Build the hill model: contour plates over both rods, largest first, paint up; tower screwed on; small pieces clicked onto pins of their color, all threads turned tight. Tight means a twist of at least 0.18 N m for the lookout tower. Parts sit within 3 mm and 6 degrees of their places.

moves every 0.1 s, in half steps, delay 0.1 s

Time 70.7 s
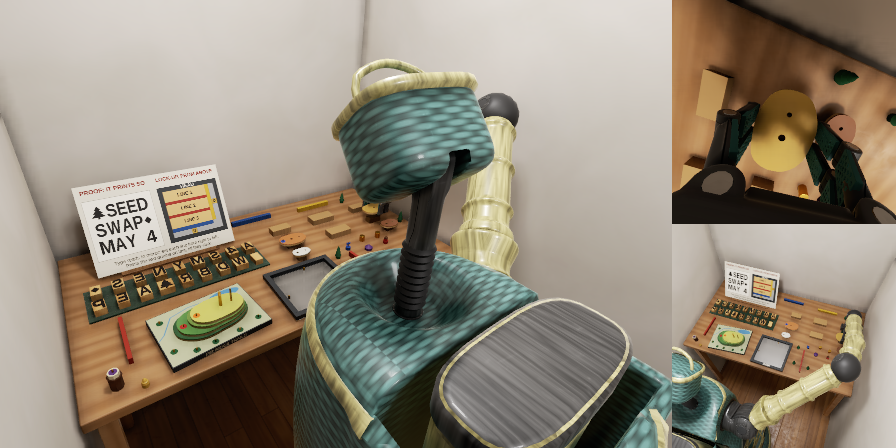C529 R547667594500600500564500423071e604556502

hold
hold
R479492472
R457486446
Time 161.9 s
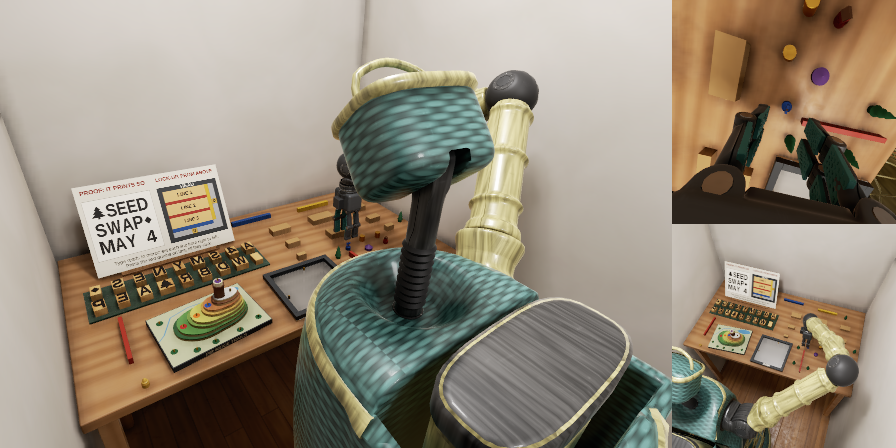C529 R516665538500600500559500419049e606542491

R498504499
hold
hold
hold
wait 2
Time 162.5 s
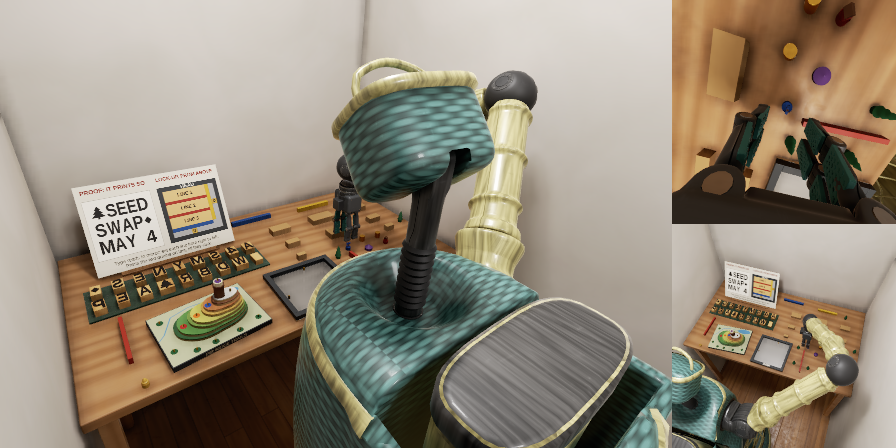C529 R516665538500600500559500419049e606542491

R501530498500500500476
R503558499
R502562501e480522523
R500544500e485518519
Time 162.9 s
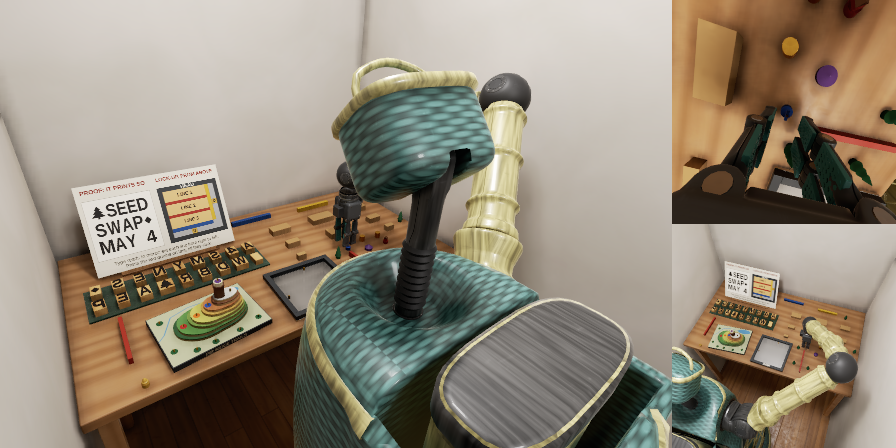C529 R516675538500600500559500419025e602545495

R499520497e492510509
R499504497e499502502
hold
R500498500500500500475
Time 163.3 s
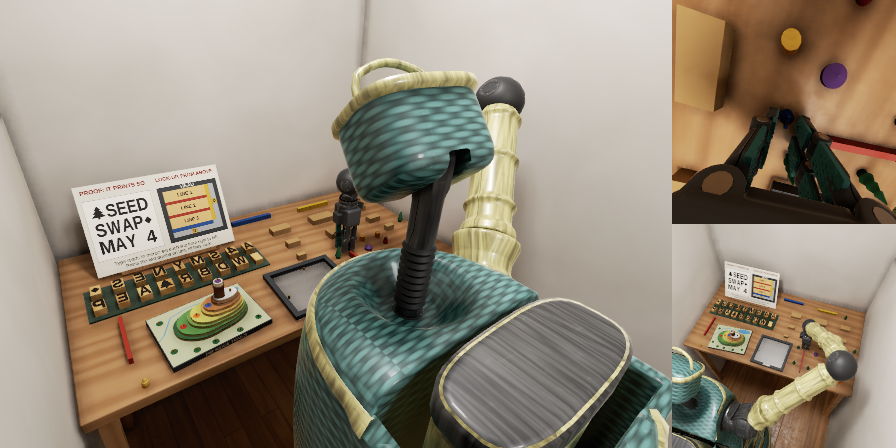C529 R516678538500600500559500419025e602546496

hold
hold
hold
R498496499
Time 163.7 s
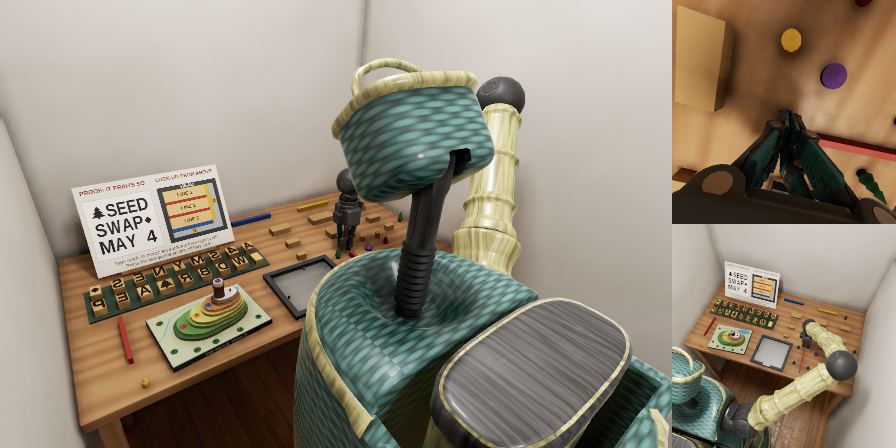C529 R516677538500600500559500419003e602546496

R498482499
R500464500
R501454498
R499456497
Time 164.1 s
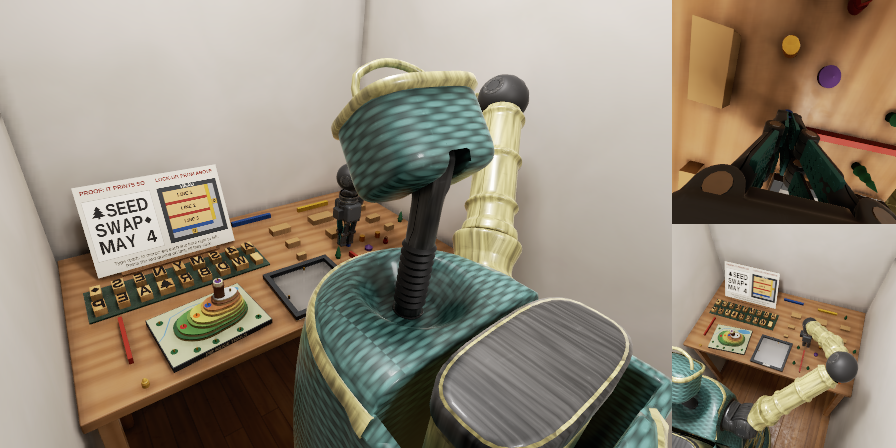C529 R516671538500600500559500419003e604543493

R498472499
hold
hold
hold
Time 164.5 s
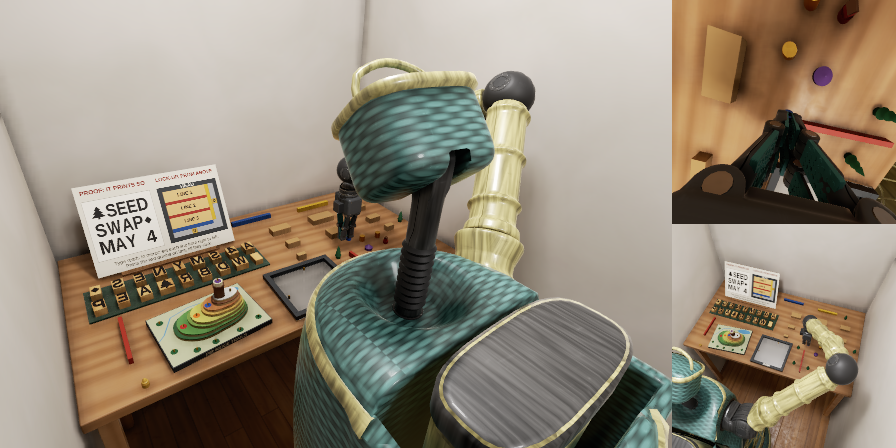C529 R516668538500600500559500419003e605542492

R496466495e510492490
R490436485e516480477
R472430456501498498500e499466469
R451446424e476460470
